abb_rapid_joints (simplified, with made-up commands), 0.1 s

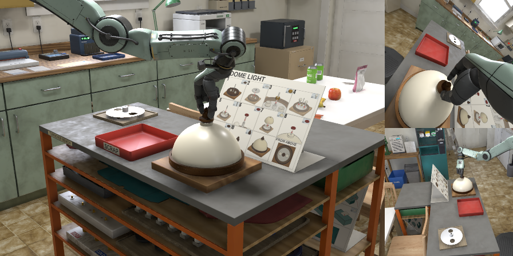R joints 24 47 45 33 -110 -115, 653 -154 200, 0 0 -100, -13 99 0, 22, tips 20 27 148, 20 84 150, 8 52 84, -13 51 73. Torso joints 836. Base. Camera 147 -1456 606, 32 90 -31, 94 -34 -1
MoveAbsJ [24.3,47.3,45.2,33.3,-110.4,-115.0], v10, fine, tool0;
g_MoveTo 21.7;
Set_thumb [20.0,26.9,148.0];
Set_index [19.9,83.8,149.5];
Set_middle [8.5,51.7,83.8];
Set_ring [-13.3,50.8,73.1];
Set_torso [836.1];
Set_base [0.0,0.0,0.0];

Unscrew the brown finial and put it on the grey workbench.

MoveAbsJ [25.4,43.5,52.5,35.9,-108.5,-105.6], v300, fine, tool0;
g_MoveTo 22.3;
Set_thumb [19.9,27.0,148.5];
Set_index [19.9,84.3,149.5];
Set_middle [8.4,51.7,86.8];
Set_ring [-13.3,49.5,77.4];
Set_base [0.1,0.0,0.0];
